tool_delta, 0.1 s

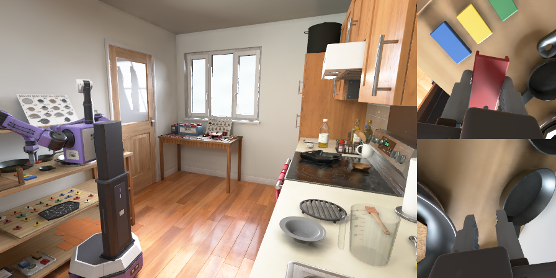R -1328 454 1865, -43 87 25, -90 -42 -8, 25. L -1257 466 1563, 1 100 -1, -29 1 96, 35. Base. Camera 574, 0 19 98, 100 0 0

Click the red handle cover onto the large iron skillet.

R514518507493504475500 L518523500500501520490 B500500500
